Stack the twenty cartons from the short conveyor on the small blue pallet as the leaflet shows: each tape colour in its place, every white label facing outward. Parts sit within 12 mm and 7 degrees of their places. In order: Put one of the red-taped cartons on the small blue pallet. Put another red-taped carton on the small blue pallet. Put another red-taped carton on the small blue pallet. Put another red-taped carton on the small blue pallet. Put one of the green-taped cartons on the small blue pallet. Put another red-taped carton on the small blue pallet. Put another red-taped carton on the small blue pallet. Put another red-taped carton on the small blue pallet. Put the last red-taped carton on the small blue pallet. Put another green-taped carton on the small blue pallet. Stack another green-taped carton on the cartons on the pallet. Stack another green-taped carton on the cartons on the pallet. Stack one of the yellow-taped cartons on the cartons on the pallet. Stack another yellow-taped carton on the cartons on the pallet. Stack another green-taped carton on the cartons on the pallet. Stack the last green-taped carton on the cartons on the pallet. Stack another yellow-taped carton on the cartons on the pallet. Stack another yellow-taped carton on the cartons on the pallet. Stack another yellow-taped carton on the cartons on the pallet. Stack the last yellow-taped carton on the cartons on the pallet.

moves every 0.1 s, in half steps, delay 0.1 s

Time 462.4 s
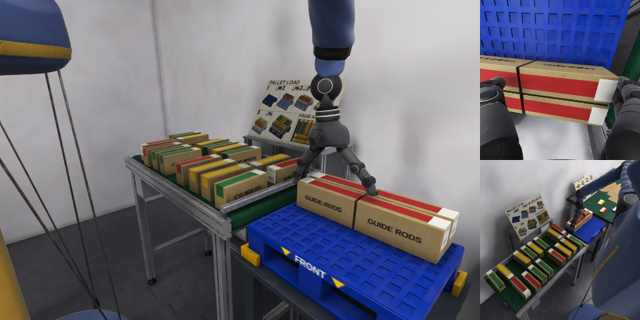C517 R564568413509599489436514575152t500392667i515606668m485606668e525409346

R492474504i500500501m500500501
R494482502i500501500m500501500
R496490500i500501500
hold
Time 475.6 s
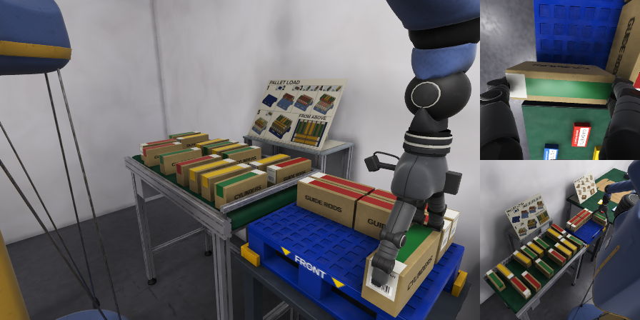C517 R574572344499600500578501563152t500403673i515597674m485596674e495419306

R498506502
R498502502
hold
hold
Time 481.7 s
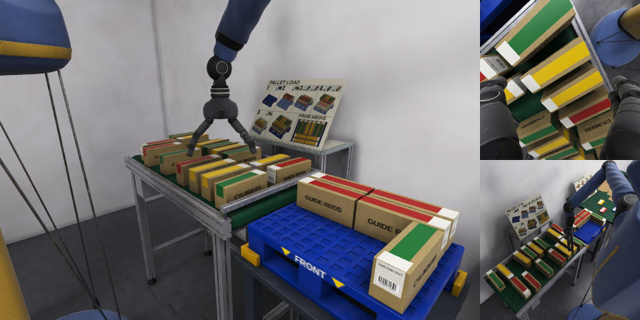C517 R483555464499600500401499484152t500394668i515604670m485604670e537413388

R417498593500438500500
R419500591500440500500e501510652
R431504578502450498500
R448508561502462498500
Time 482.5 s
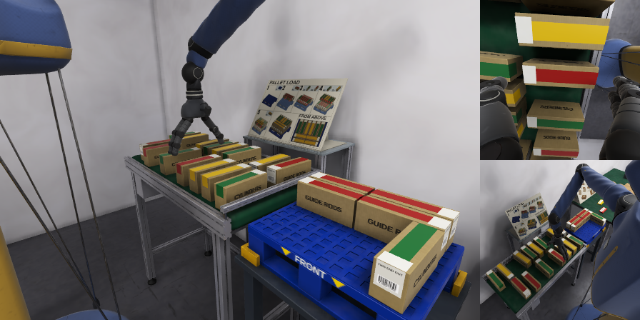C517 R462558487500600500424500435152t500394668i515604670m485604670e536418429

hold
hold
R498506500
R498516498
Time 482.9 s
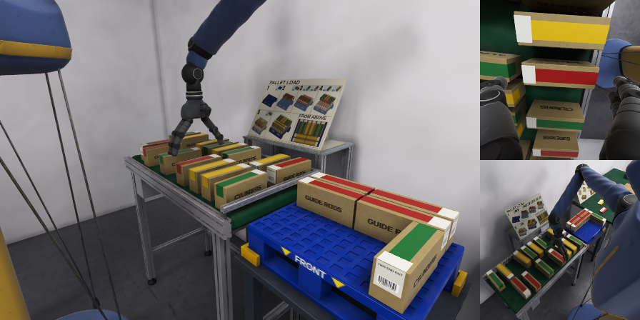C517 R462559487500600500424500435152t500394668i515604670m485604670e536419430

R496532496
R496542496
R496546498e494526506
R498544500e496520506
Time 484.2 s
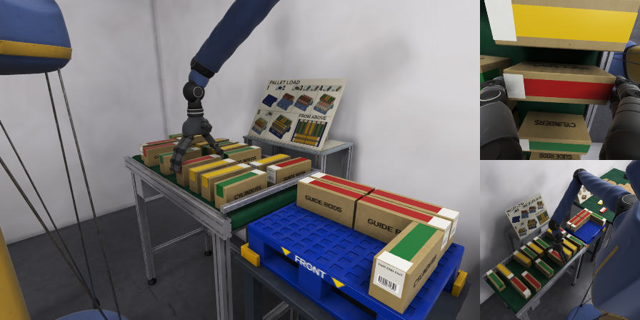C517 R462573487500600500424500435152t500398671i515600673m485600673e534426433

Rt500505502i500496501m500496501
Rt500517507i500487505m500487505
Rt500530511i500477508m500477508
Rt500534511i500474509m500474509
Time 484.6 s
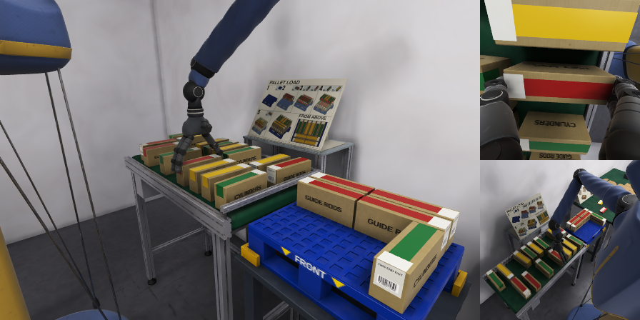C517 R462573487500600500424500435152t500401672i515598673m485598673e534426433

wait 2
R496492498m500474509
R496482498i500474509
R498460498
R498434500
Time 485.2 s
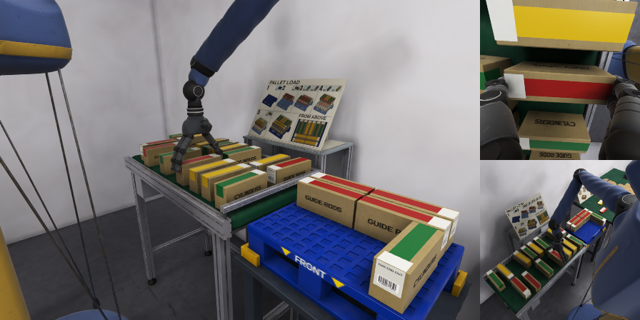C517 R462570487500600500424500435152t500401672i515598673m485598673e535425432

R498402498500502500500e508450473
R500386494500504500500e510438465
R511388485500510498500
R524404470498522500500
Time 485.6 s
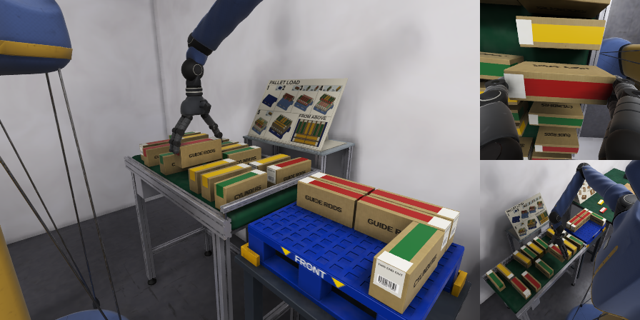C517 R463550486500600501422501438152t500401672i515598673m485598673e537414424

R541430451498536500500
R558454436498548500500
R571476422498558500500
R579490415500564500500
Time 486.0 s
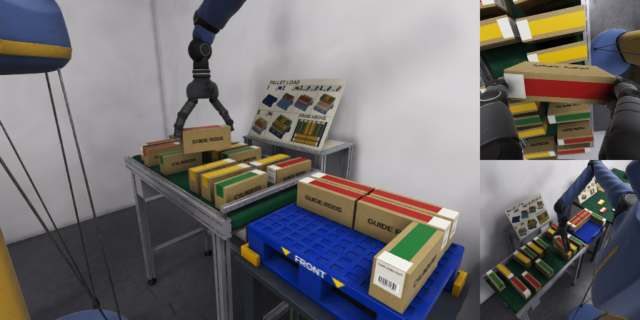C517 R475540473499600500406499467152t500401672i515598673m485598673e538409398

R581498411500566498500
R581498411500566498500
R583496409498568500500
R583496407498570500500
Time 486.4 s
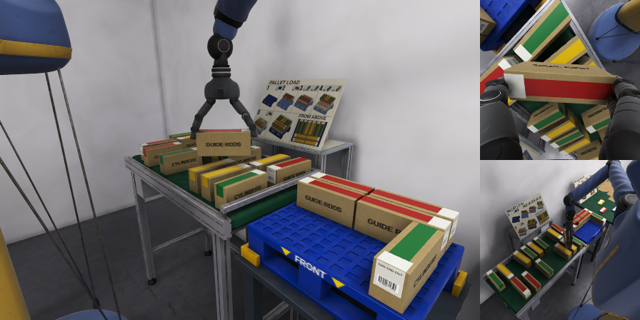C517 R493540455499600500401499516152t500401672i515598673m485598673e532409365

R582498403500570498500e441502355
R580498401500570498500e436508362
R576496399500570498500e432508374
R574496395500570498500e429506386
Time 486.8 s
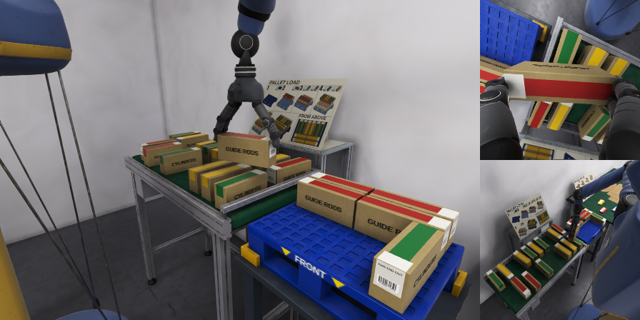C517 R511541434499600501423499564152t500401672i515598673m485598673e519410336

R568498394498570500500e432504398
R568498394498570500500e430508404
R570496392500570498500e429508414
R568498392500570498500e433506426
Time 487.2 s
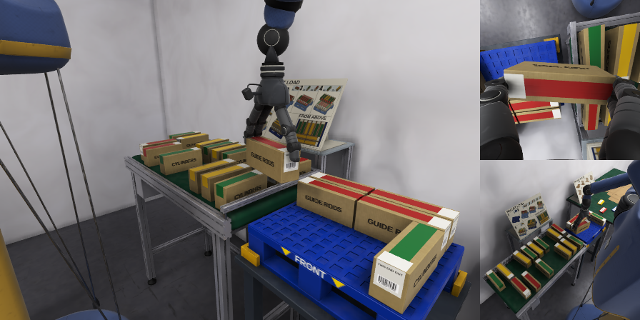C517 R527542412499600501465499594152t500401672i515598673m485598673e505411315

R568498390498570498500e440508437
R568496394498568498500e447506447
R570496392498570498500e451510455
R570496392500570498500e456512463
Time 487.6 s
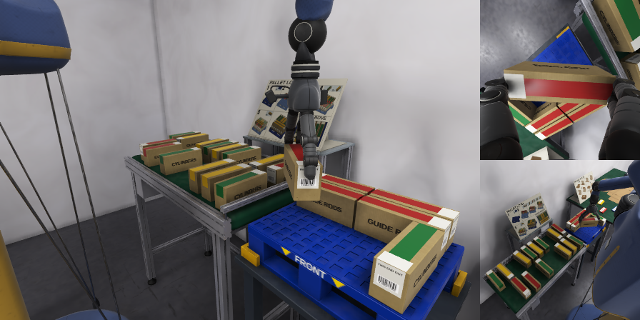C517 R542542389499600500516500599152t500401672i515598673m485598673e492413303

R568498394500570498500e464514472
R568498394498570498500e473514480
R558502406498562500500
R551508421500552498500
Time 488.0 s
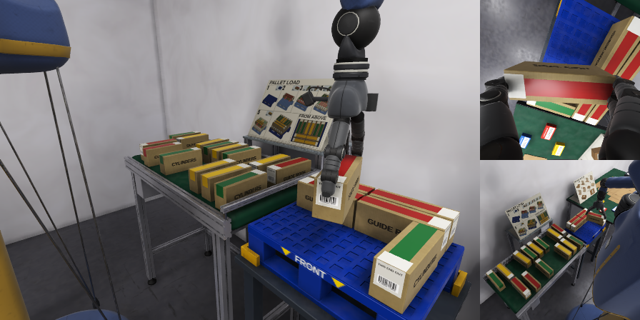C517 R556543367499600500562500579152t500401672i515598673m485598673e485415297

R537512444500536498500
R524512463498524498500e506514506
R511510483498512498500e508514508
R504508498
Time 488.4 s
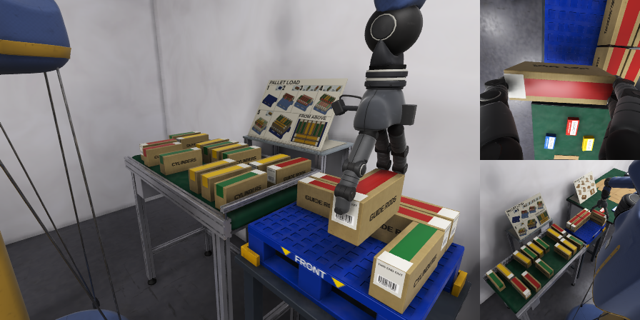C517 R563547357500600501577500564152t500401672i515598673m485598673e484418296

R498502502
hold
hold
R498494502
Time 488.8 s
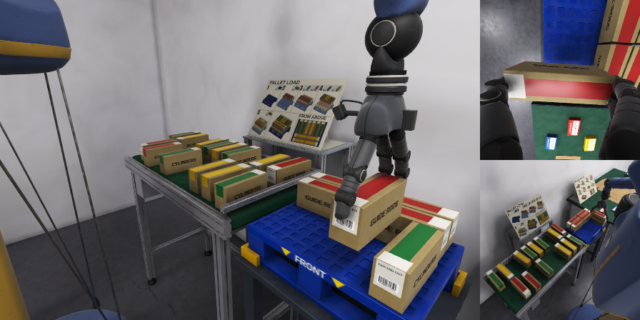C517 R563549357500600500576500565152t500401672i515598673m485598673e484418296

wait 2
R498504500500502500500
R498516500
R500536500
R502552502e525522523
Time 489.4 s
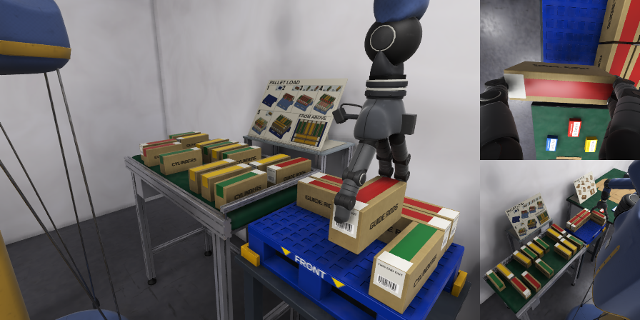C517 R563552357500600500577500564152t500401672i515598673m485598673e486419298

R502564500e526530525
R502564500500502500500e524530525
R502552498
R502540496
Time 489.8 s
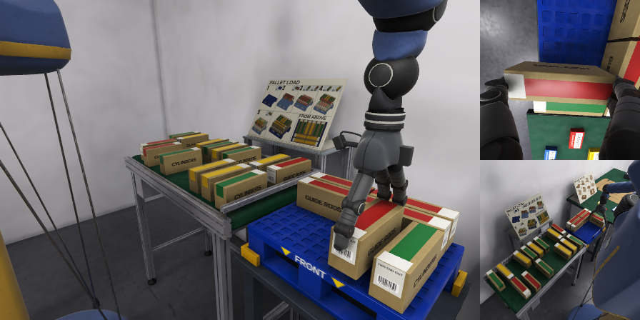C517 R564567357499600500577501563152t500401672i515598673m485598673e490424302

R502526496500500498500
R500514496
R498506498
R498500500
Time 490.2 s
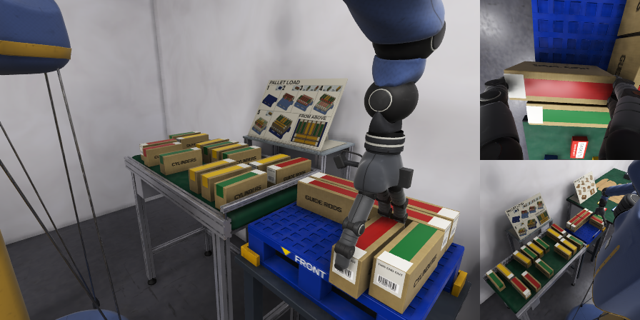C517 R564573356500600500578500563152t500401672i515598673m485598673e491425303

hold
hold
Rt500515506i500487505m500487505
Rt500501500i500500501m500500501
R498498500t500499499i500502499m500502499
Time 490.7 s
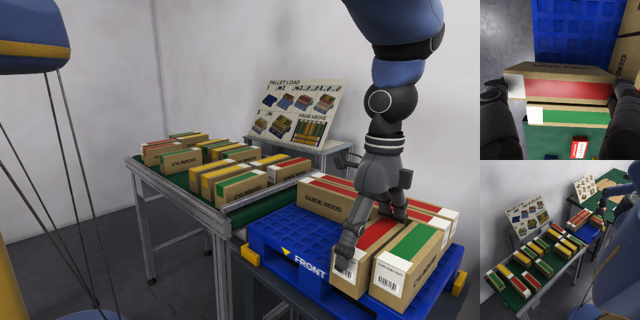C517 R565573356500600500578500563152t500400671i515598673m485598673e491425303

Rt500498499i500503498m500503498
R496496500t500497498i500502498m500502498
R496494500500500500500t500494496i500505496m500505496
R496492500502500498500i500506496m500506496
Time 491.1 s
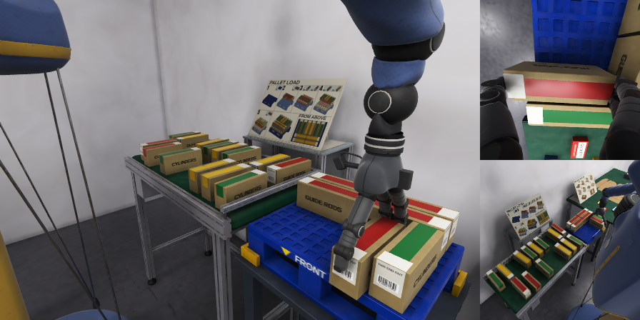C517 R564573356500600500578500563152t500396669i515602670m485602671e491425303

R496490500506500494500i500504498m500504498
R496486500509500489500i500501499
R498484502511500485500
R506486508509500487500
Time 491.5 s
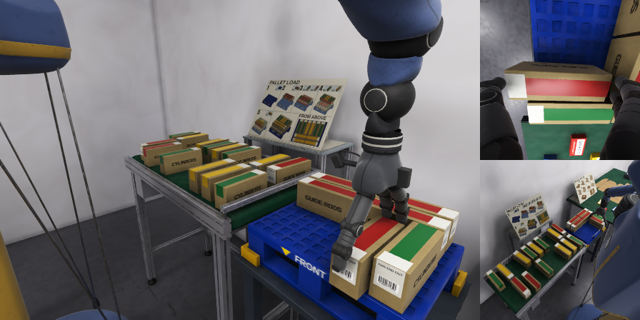C517 R565571356507600506577491563152t500393666i515606668m485607668e484426297

R515490513508500492500e492516496
R523494523e511518511
R526498525t500501501
R524498525t500502502
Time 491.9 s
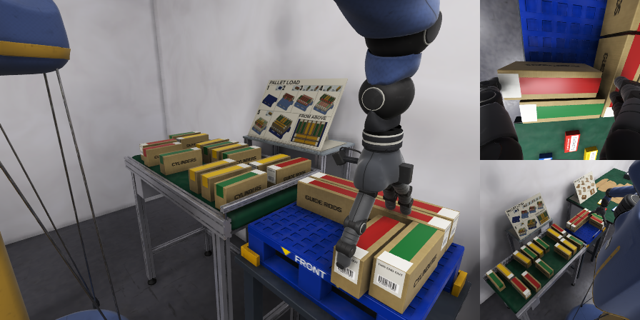C517 R569570360510599509577486563152t500391665i515606668m485606668e484428297

R517496517
R504492506t500504503
R494486498
R490474495
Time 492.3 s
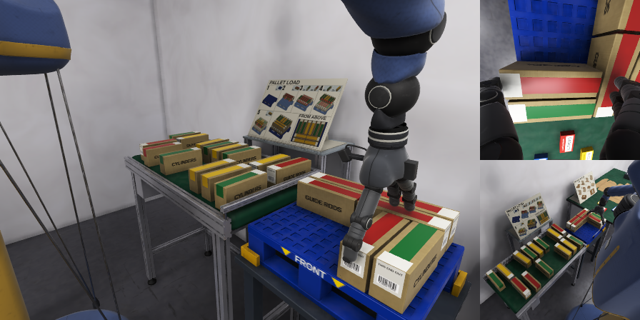C517 R571569361510599509577486563152t500393667i515606668m485606668e485427298

R490466495
R492474498t500499500
R496486500t500499499
R500494502
